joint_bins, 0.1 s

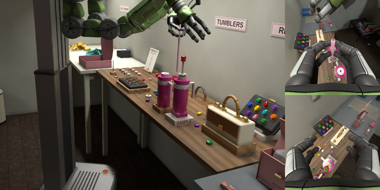R joints -1 -3 81 53 131 106 -108, 668 -248 441, 66 -24 -71, -34 -94 0, 82, tips 19 -49 147, 18 49 147, -18 49 147, -18 -49 147. L joints -7 3 62 61 91 -113 77, 575 -71 433, 20 -84 -50, -97 -23 -1, 0, tips 18 5 146, 18 -8 146, -18 -9 147, -18 11 147. Torso joints 831. Base. Camera 524 -1564 593, -8 94 -32, 99 9 3

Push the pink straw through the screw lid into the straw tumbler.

128 129 128 128 128 128 128 166 128 128 128 128 128 128 128 128 128 128 128 128 129 121 131 132 131 124 130 0 128 128 128 128 128 128 128 128 128 128 128 128 128 128 128 128
